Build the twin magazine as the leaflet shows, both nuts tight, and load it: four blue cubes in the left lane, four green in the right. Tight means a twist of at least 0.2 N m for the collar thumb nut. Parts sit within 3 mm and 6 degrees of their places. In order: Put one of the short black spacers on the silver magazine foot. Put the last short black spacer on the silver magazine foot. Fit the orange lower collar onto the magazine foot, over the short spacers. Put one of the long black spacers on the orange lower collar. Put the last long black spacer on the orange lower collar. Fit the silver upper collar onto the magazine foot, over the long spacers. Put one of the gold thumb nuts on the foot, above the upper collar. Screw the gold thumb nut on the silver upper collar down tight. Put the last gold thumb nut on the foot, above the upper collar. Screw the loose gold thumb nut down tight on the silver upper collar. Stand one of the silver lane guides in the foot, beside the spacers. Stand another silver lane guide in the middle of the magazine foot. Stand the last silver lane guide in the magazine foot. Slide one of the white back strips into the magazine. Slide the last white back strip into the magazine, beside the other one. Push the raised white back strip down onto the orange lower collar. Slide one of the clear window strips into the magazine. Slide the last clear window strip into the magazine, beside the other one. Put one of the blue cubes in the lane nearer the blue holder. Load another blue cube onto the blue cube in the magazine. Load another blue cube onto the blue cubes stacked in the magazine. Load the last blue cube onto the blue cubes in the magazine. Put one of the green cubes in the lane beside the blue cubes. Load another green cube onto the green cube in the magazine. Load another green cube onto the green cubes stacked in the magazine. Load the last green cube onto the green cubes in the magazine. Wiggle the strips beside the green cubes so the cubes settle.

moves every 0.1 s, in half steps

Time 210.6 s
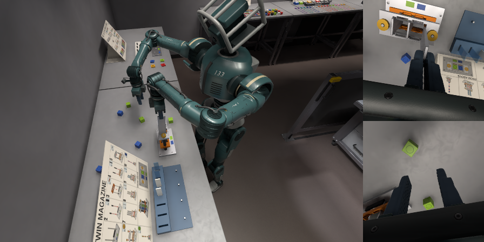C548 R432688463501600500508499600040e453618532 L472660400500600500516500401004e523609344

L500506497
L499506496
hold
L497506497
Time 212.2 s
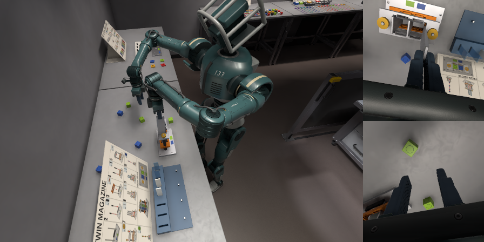C548 R432688463501600500508499600040e453618532 L471660400501600500516500401004e521609345

L497504503
L498504504
L500504503
L501506502
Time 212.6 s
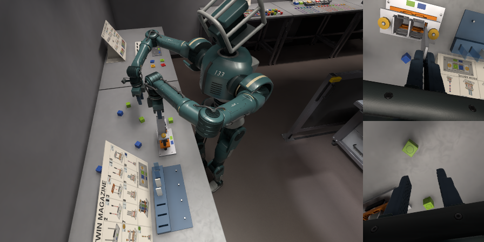C548 R432688463501600500508499600040e453618532 L471660400501600500516499401004e521609345

L503504503
hold
L503504503
L504506502
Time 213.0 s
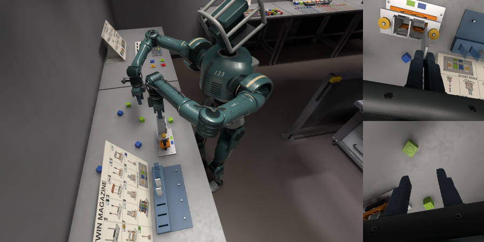C548 R432688463501600500508499600040e453618532 L471660401500600499517499401004e521609345

L507504502
hold
L501506502
L500506500
hold
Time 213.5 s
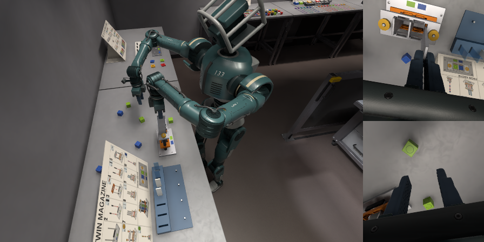C548 R432688463501600500508499600040e453618532 L472660401500600500516500401004e522609345

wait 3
L502506499
L504506499
L506504498
L502504499
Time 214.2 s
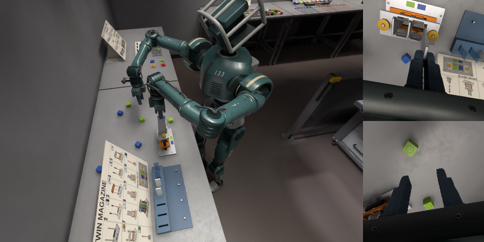C548 R432688463501600500508499600040e453618532 L472660400500600500516500401004e522609344

L497504500
L498506501
hold
hold
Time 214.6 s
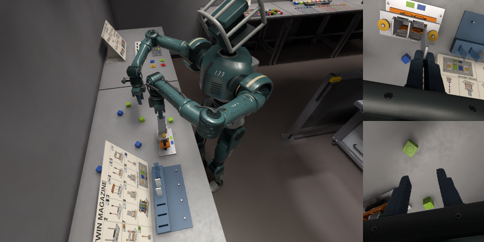C548 R432688463501600500508499600040e453618532 L472660400500600500516500401004e522610345

hold
L500504497
L501504494
hold
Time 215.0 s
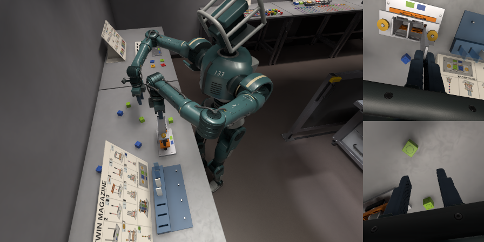C548 R432688463501600500508499600040e453618532 L472660400500600500516500401004e522610344

L500506497
L499506496
L497506497
L496504498
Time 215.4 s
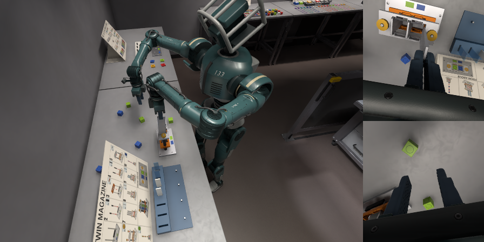C548 R432688463501600500508499600040e453618532 L472660400501600500516500401004e522610344

L494506499
L493506501
L496504501
L498504501
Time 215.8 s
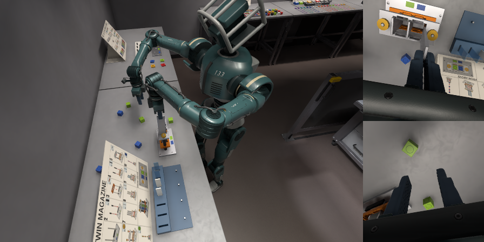C548 R432688463501600500508499600040e453618532 L471660400501600500516500401004e522610345

L498506501498504501500
L499504498
L499504498500498500500
L498504501501494502500
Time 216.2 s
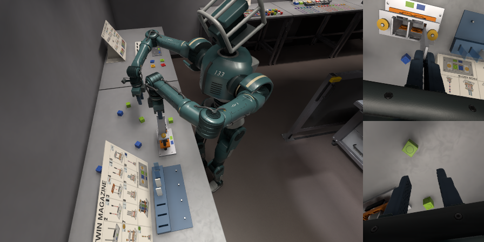C548 R432688463501600500508499600040e453618532 L471660400501600500516500401004e522610345

L500506500500494500500
L500504500500500500500
L500504500500506500500
L502504499500506500500
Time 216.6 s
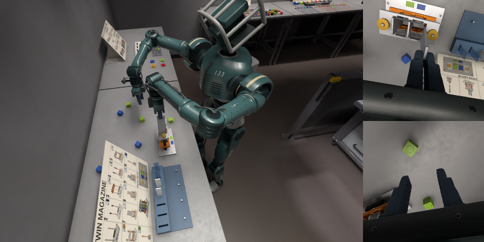C548 R432688463501600500508499600040e453618532 L472660400501600500515500401004e522610345

L502506499500502500500
L500506500500496500500
L499504498500492500500
L499504498500496500500
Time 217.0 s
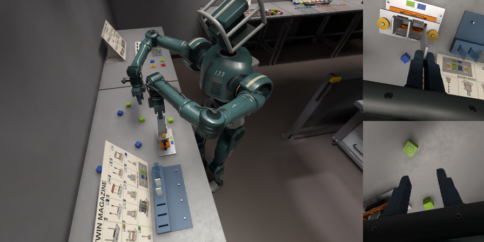C548 R432688463501600500508499600040e453618532 L472660400500600500518500402004e522610344

L499504498500504500500
L497506497500508500500
L497504497500504500500
L497504500500496500500
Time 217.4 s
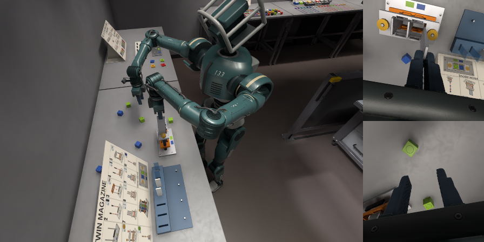C548 R432688463501600500508499600040e453618532 L472660400501600500515500401004e522610344

L497504503500492500500
L497506500
L497504500500502500500
L500504500500508500500
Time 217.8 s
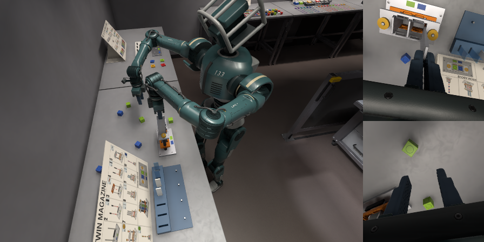C548 R432688463501600500508499600040e453618532 L471660400501600500517500401004e522610345

hold
L500506503500498500500
L501504502500494500500
L504504502500494500500
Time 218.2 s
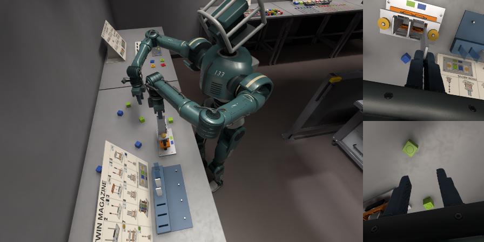C548 R432688463501600500508499600040e453618532 L471660400500600500518500402004e522610345

L503504500500500500500
L503504497499506498500
L502504496500506497500
L502506496500502497500
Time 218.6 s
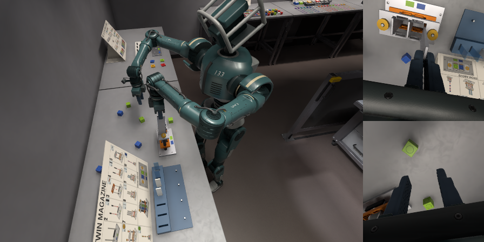C548 R432688463501600500508499600040e453618532 L472660400500600500515500401004e522610344

L500506497500494497500
hold
L500504497
L500504497500504500500
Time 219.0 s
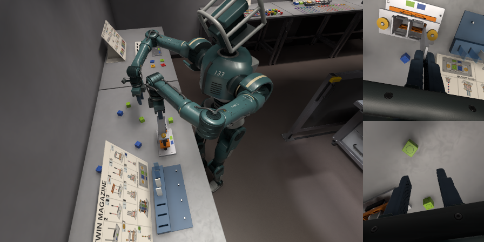C548 R432688463501600500508499600040e453618532 L472660400500600500517500402004e522610344

L497506497500508500500
L496506498499502498500
L496504501499496498500
L497504503500492500500
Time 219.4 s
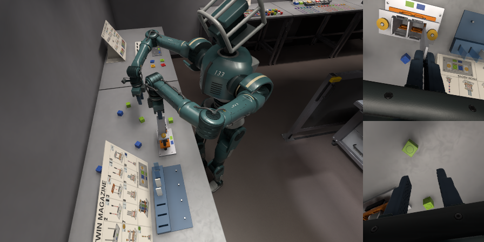C548 R432688463501600500508499600040e453618532 L471660400501600500517500401004e522611345

L497506503500496500500
L498504501498504501500
L498504501498508501500
L501504502
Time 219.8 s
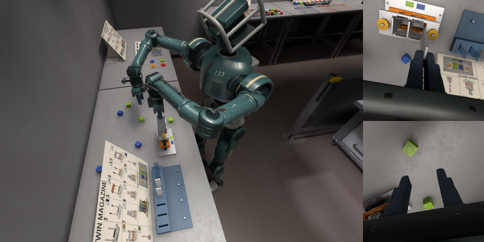C548 R432688463501600500508499600040e453618532 L471660400501600499515499401004e521610345

L501504502501498502500
L500506500501492502500
L501504502
L501504502502502499500
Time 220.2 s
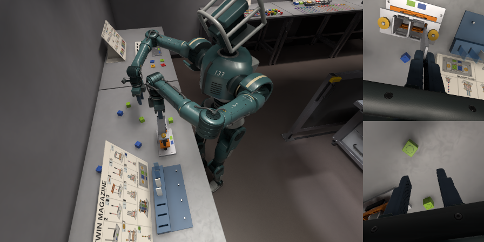C548 R432688463501600500508499600040e453618532 L472660400500600500518500402004e522610345

L502504499502508499500
L503504497
L504506499499500498500
L503504497499494498500
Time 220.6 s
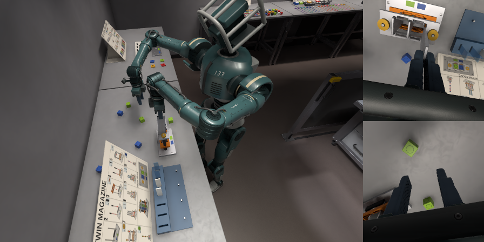C548 R432688463501600500508499600040e453618532 L472660400500600500516500401004e522611344

L503504497500494497500
L502506499
hold
hold
L500498500500502500500
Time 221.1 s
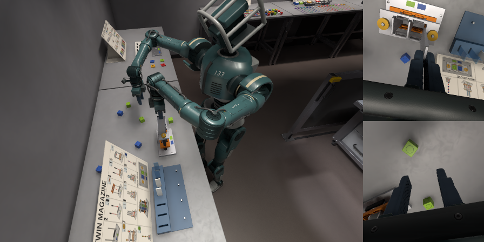C548 R432688463501600500508499600040e453618532 L472660400500600500518500402004e522611344

L500494500500504497500
L500490500
L500488500
hold
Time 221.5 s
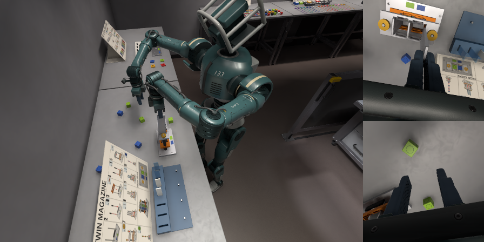C548 R432688463501600500508499600040e453618532 L472659400501600500516500401004e522610344

hold
hold
L500502500
L497504500498498501500
L496508498
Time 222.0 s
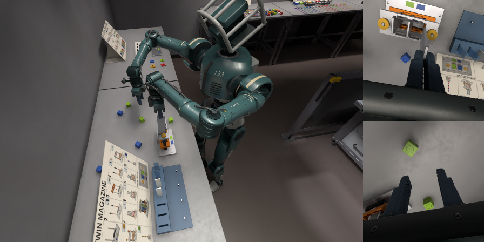C548 R432688463501600500508499600040e453618532 L472659400501600499517499401004e522610345

L497510500
L500512500
L500510500
L500510500
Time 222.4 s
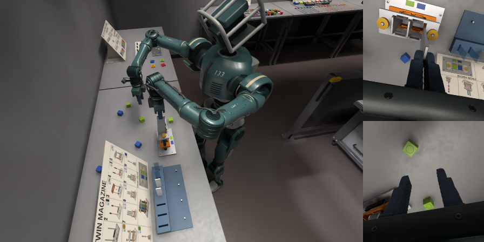C548 R432688463501600500508499600040e453618532 L472660400500600499517499402004e522611344

hold
L499500498
hold
hold
hold
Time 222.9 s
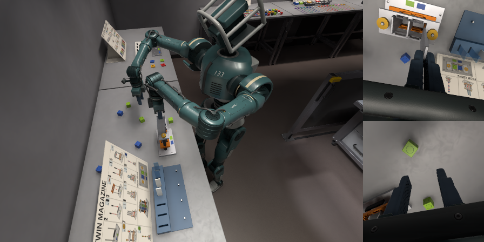C548 R432688463501600500508499600040e453618532 L471660400501600500517499401004e522611345

hold
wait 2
L502502499
L502504499
hold
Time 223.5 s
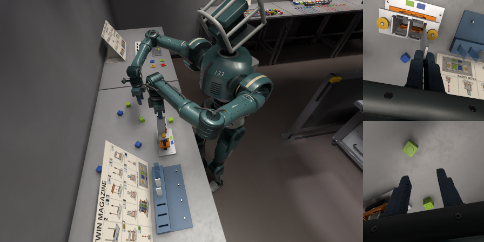C548 R432688463501600500508499600040e453618532 L472660400500600500517500401004e522611344

L500506500
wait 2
L500504500502500499500
hold
L502506499
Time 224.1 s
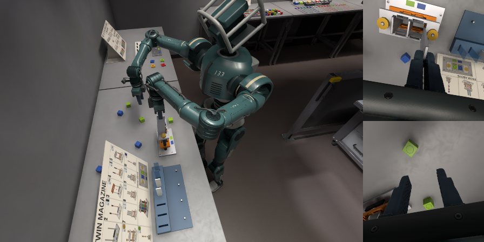C548 R432688463501600500508499600040e453618532 L471660400500600500517500402004e522611344

L503504497
L500504497
L497506500
hold
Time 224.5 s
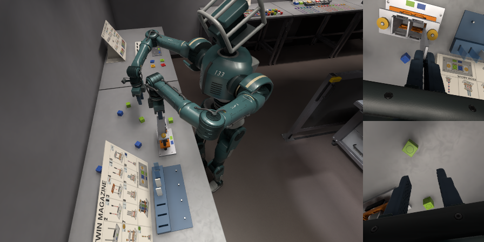C548 R432688463501600500508499600040e453618532 L471660400500600500517500402004e522611344

hold
L497504503
hold
L500506503
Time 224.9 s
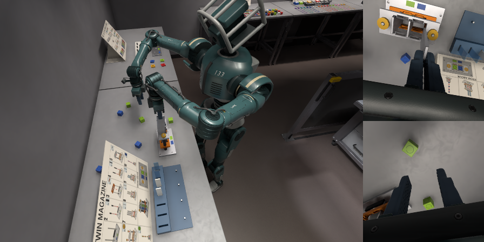C548 R432688463501600500508499600040e453618532 L471660400501600500517500402004e521611345

L503506503
L503504503
L503504500
L503504497
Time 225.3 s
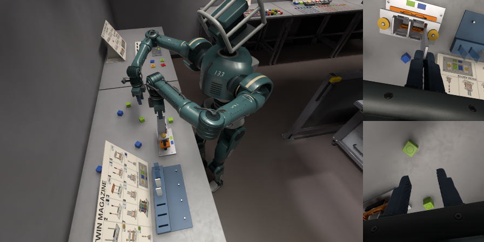C548 R432688463501600500508499600040e453618532 L472660400500600500517500402004e522611344

hold
L504504499
L505506496
L502504496
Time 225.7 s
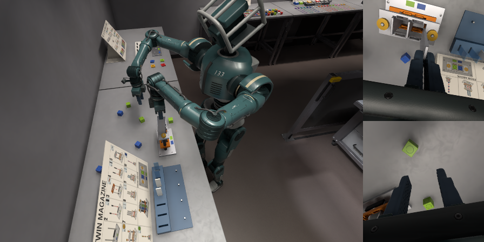C548 R432688463501600500508499600040e453618532 L472660400500600500517500402004e522611344

L500506500
hold
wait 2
L500504500
L499504498
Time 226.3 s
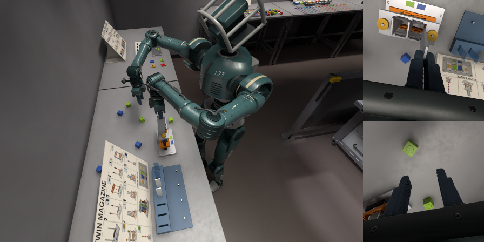C548 R432688463501600500508499600040e453618532 L472660400500600500517500402004e522611344

L499506496
L496506495
hold
L495504497
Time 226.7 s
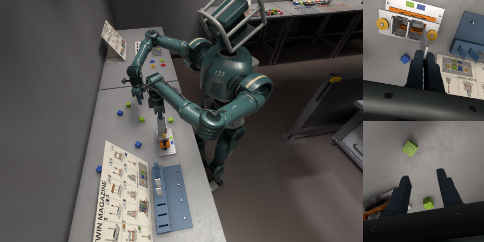C548 R432688463501600500508499600040e453618532 L472660399501600500517500401004e522611344

L493506498498500501500
hold
L496506501
L494504502
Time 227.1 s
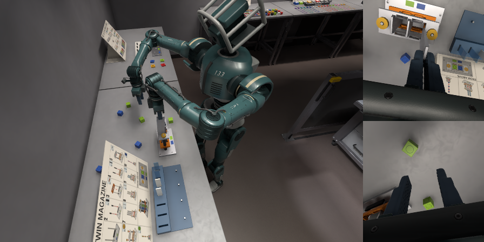C548 R432688463501600500508499600040e453618532 L471660399501600500517500401004e522611344

hold
L497506503
L500504503
L500504503
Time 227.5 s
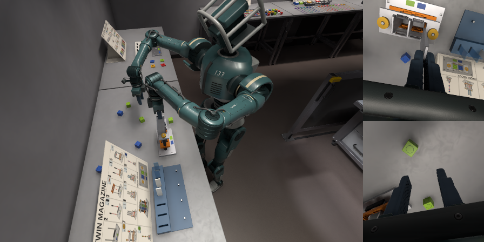C548 R432688463501600500508499600040e453618532 L471660400501600500517500401004e521611345

L498504504
L501506504
L503504503
L504504502
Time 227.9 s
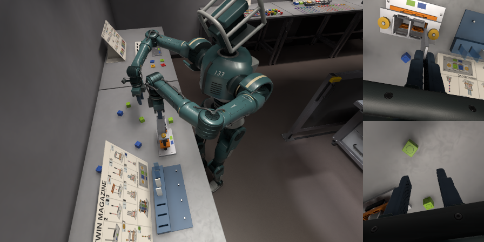C548 R432688463501600500508499600040e453618532 L471660400500600499517499402004e521611345

hold
L504504502
L506506501
L506504501
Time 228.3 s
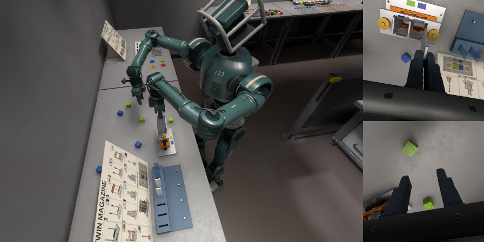C548 R432688463501600500508499600040e453618532 L472660400499600499517499401004e522611344

hold
L500506500
L500506500
hold
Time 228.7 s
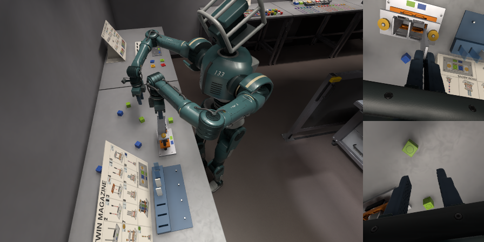C548 R432688463501600500508499600040e453618532 L472660400500600500517500401004e522611344

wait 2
L502506499
L505506496
hold
L500504497
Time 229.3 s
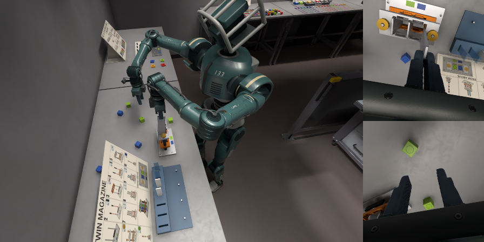C548 R432688463501600500508499600040e453618532 L472661400499600500517500401004e522611344

hold
L500506500
hold
hold
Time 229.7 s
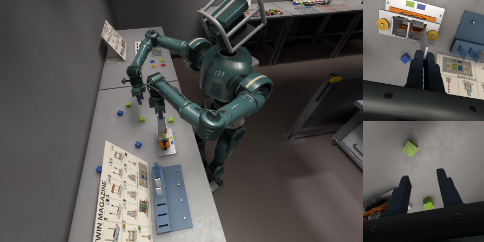C548 R432688463501600500508499600040e453618532 L472661400500600500517500401004e522612344

hold
L500504497
hold
L501506494
hold
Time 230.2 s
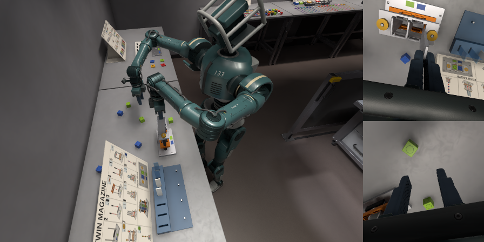C548 R432688463501600500508499600040e453618532 L472661400500600500517500401004e522612344

L499504496
L497506497
L496506495
hold
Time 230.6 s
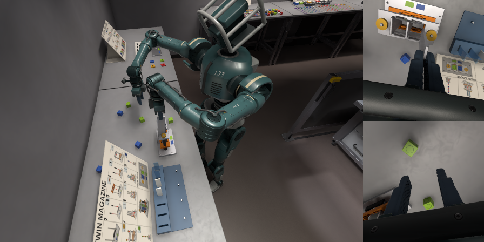C548 R432688463501600500508499600040e453618532 L472660399500600500517500401004e522612343

L495506497
L493504498
L493506498
L493506498
